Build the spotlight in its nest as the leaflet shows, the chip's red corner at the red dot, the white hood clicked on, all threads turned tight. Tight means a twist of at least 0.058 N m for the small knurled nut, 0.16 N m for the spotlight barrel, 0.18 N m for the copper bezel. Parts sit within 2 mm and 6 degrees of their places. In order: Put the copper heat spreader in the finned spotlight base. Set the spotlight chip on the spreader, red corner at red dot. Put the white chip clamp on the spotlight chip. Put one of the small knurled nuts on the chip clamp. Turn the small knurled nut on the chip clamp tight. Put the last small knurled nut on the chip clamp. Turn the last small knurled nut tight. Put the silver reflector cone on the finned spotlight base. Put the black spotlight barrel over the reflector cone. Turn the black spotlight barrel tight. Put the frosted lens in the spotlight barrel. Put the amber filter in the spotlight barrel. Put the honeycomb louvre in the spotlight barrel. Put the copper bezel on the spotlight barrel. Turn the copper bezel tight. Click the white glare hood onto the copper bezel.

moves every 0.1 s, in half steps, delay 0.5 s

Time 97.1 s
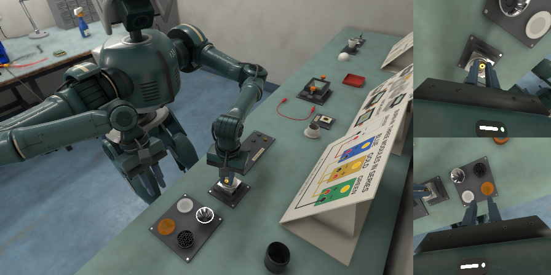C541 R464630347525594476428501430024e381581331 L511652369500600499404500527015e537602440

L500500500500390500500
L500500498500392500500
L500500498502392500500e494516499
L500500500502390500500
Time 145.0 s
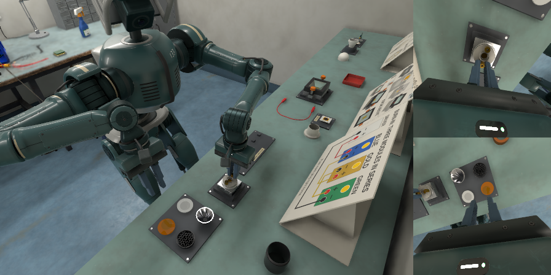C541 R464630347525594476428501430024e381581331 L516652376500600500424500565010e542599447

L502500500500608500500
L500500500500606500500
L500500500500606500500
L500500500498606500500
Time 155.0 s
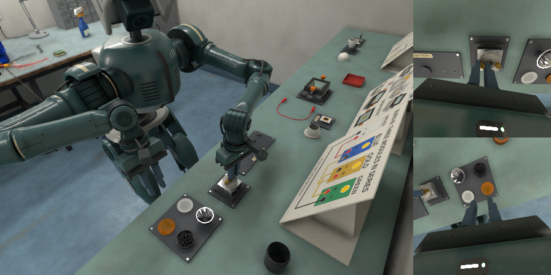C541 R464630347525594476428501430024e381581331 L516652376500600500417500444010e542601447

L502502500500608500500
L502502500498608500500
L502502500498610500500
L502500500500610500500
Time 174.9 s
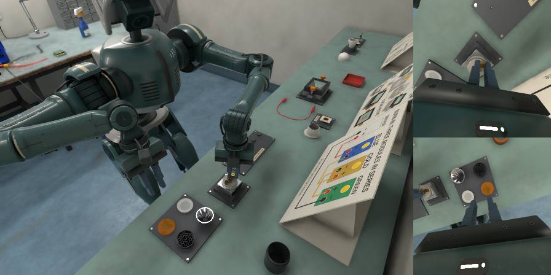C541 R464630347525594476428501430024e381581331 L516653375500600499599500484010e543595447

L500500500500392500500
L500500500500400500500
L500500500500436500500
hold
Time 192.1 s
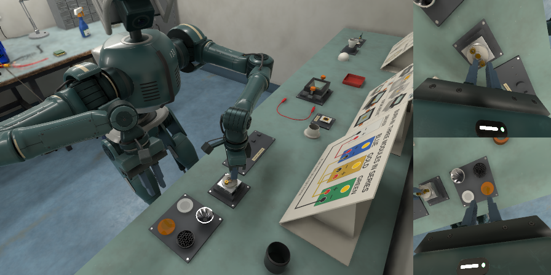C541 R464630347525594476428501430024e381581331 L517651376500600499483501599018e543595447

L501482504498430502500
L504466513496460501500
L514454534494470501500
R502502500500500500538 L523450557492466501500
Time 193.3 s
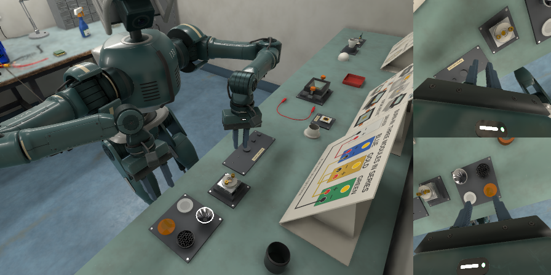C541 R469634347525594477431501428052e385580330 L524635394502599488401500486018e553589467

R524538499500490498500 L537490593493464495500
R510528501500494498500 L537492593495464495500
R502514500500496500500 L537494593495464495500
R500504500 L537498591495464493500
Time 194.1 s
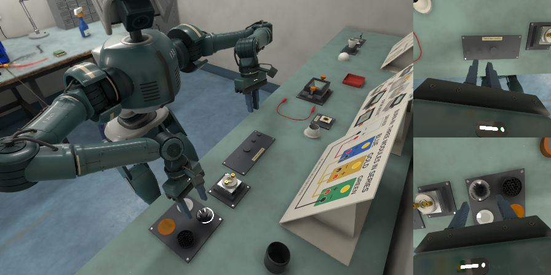C541 R489653347528594481443500418062e409580326 L540628435516597480423500436018e555588514

L504508513498488498500
L501502504500496500500
L500500500
hold
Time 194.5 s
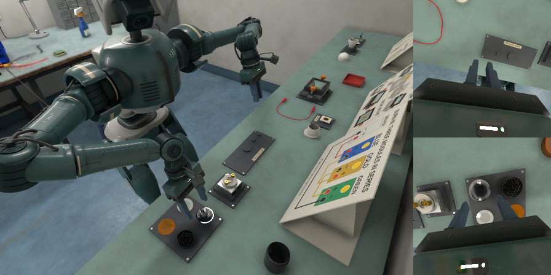C541 R489653347528594481443500418062e409581326 L547629451527595481443499418018e546590534

R502500498
R511502493
R522506487
R526510483500502498500
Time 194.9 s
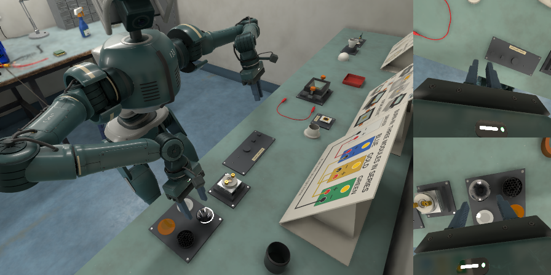C541 R489653347528594481443500418062e409580326 L548630454530594483450500414018e544591537

R526512485
R517516490
R506520497
R500520500
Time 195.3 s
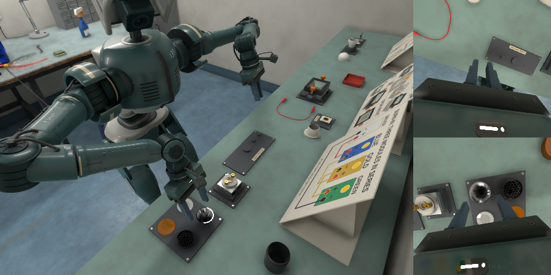C541 R491653346528594481443500418062e410581326 L548630454530594483450500414018e544591537

R500518500
hold
R500504500
hold
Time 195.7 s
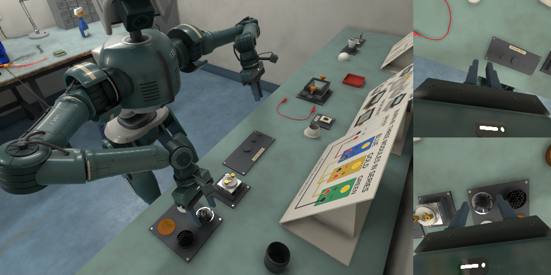C541 R495656343528594481442501418062e414582326 L548630454530594483450500414018e544591537

R500500500500500500484
hold
hold
hold
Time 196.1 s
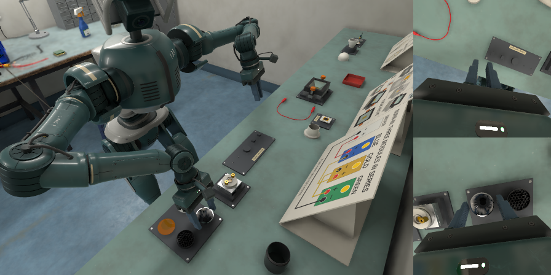C541 R495659343528594481442501418062e414584326 L548630454530594483450500414018e544591537

hold
hold
R500500500500500500497
hold
hold
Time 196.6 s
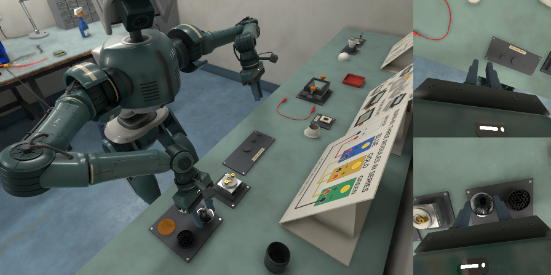C541 R495659343528594481442501418049e414584326 L548630454530594483450500414018e544591537

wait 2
R500484500
R502466502500498500500e494482501
R505452521500494500500e503472504
R511446542500490500500e513470506
R515448560500484500500e529472510
R519454575500480500500
R520464583500480502500
R520472585500480502500
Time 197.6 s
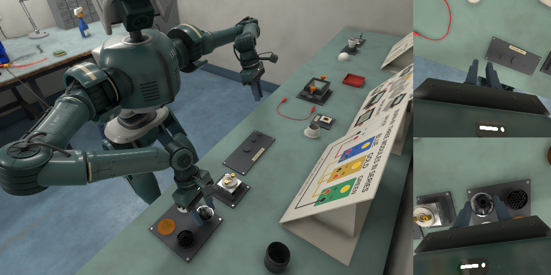C541 R495656343528594481443501418048e414582326 L548630454530594483450500414018e544590537

R519484577500480500500
R516496564502480500500
R511508542502482500500e529496510
R505512523500486500500
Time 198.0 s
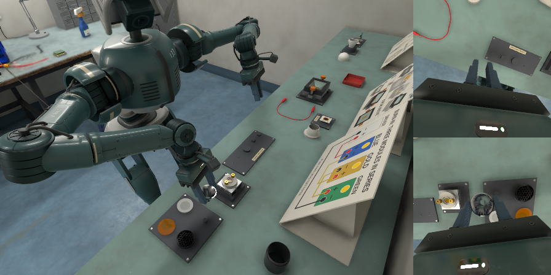C541 R499645356531594484452501412048e419575327 L548630454530594483450500414018e544591537

R501508510
R500504502502498500500
hold
hold
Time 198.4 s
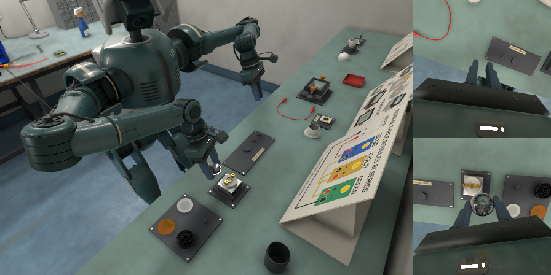C541 R502641373532594489466500406048e430572330 L548630454530594483450500414018e544591537

hold
hold
hold
R519500496
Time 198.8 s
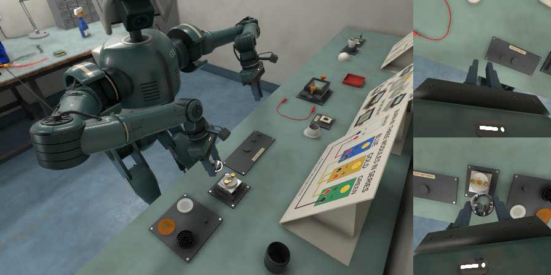C541 R503642376532594491472500404048e432572331 L548630454530594483450500414018e544591537

R537502491498500500500
R548504488
R550504488
R535506490500500498500
R519508494
hold
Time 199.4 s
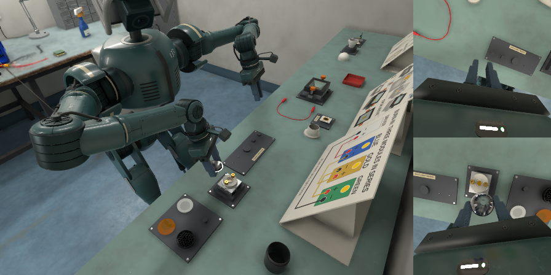C541 R505642375532594491472501404048e433573331 L548630454530594483450500414018e544591537

R502502500
hold
hold
hold
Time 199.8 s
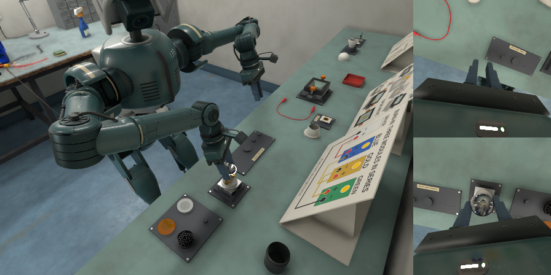C541 R514644373532594491472500404048e439574333 L548630454530594483450500414018e544591537

R500502500
hold
R500504500
R500504500
R500504500
R500504500
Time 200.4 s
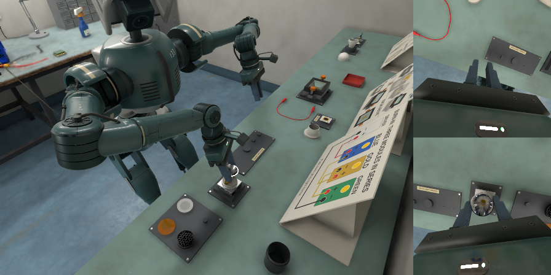C541 R515644373533594491472500404048e440575333 L548630454530594483450500414018e544591537

R500508500
R500510500
R500506500
R500504500
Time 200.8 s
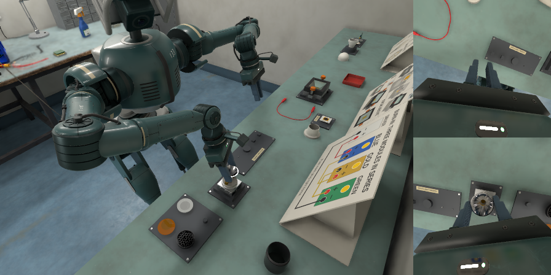C541 R515645373533594491472500404048e440575333 L548630454530594483450500414018e544591537

R500504500
R500504500
R500504500
hold
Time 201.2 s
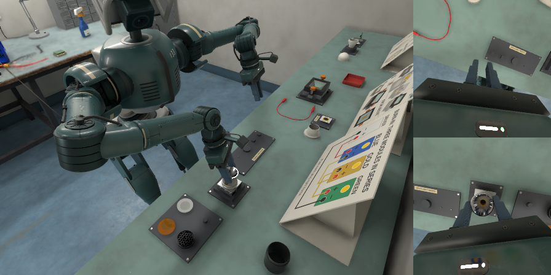C541 R515647373533594491472500404048e440576333 L548630454530594483450500414018e544591537

R500500500
hold
hold
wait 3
R500500500500500500514
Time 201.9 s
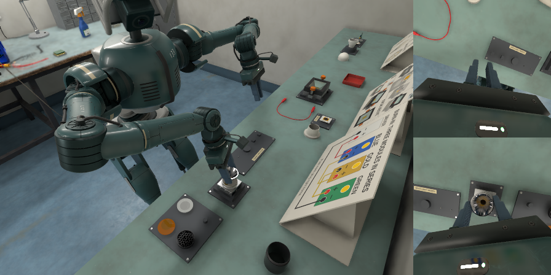C541 R515647373533594491472500404048e440576333 L548630454529594483450500414018e544591537

hold
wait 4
R500484500
R498466498
R485452492498504500500
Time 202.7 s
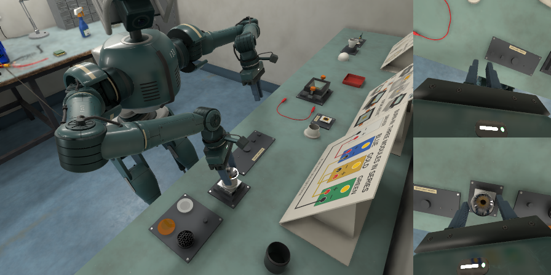C541 R515647373533594491472500404062e440576333 L548630454530594483450500414018e544591537

R468450484500510500500
R445454473500514500500
R426460463500518500500
R419468458500522500500
R415476455500524502500e409494489
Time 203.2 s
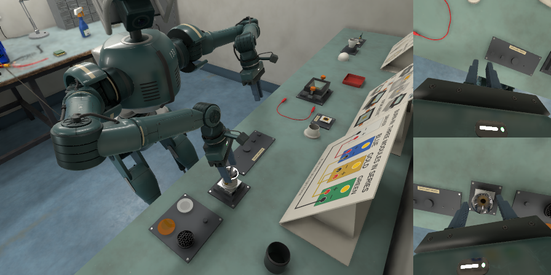C541 R515642372533594490472500404062e439575333 L548630454529594483450500414018e544591537

R413482455500524502500e406500494
R411486455500526502500e402512496
R411490455500526502500e397524499
R413496457500524502500e402528508
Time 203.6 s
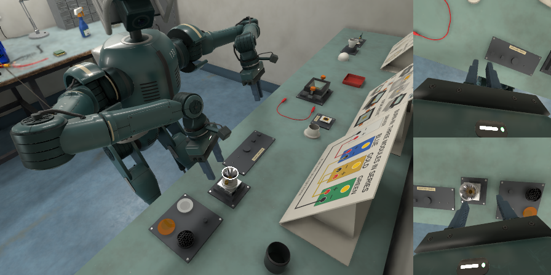C541 R502633365532594486461500408062e426571330 L548630454529594483450500414018e544591537

R422500462500524502500
R437504468500522500500
R457508477500516500500
R473510487500510502500
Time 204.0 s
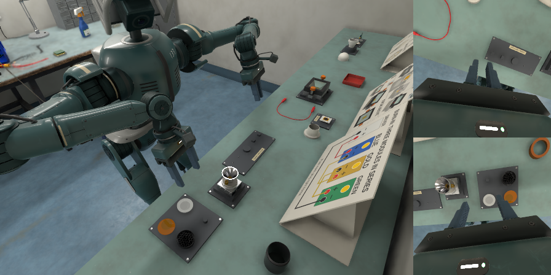C541 R482629356529594481444500417062e405572328 L548630454529594483450500414018e544590537

R487506492500506502500
hold
R500502500
hold
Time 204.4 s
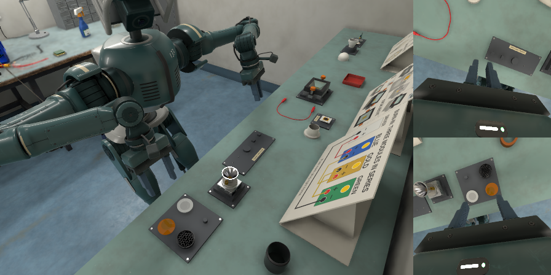C541 R467629348525594477431501428062e386579330 L548630454529594483450500414018e544591537

B500500501
B500500509
B500499525
B499499542
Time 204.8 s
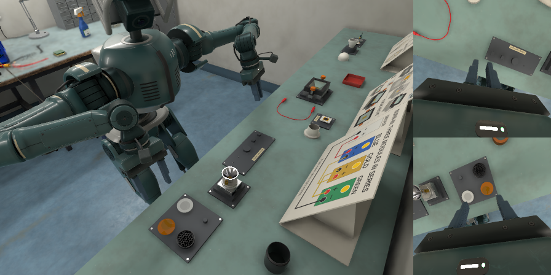C541 R464630346524594476428500430062e382581331 L548630454530594483450500414018e544591537

B499499555
B499498562
B500498565
B500498562
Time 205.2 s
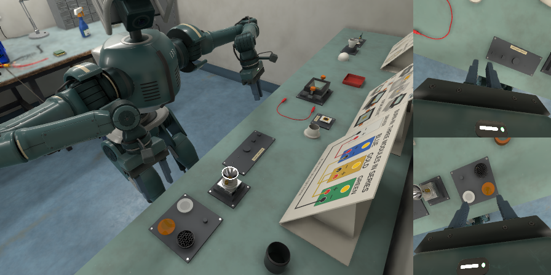C541 R466630347524594476430500429062e383581331 L548630456530594483451500413018e543591538

B500499553
B499499540
B499499523
hold
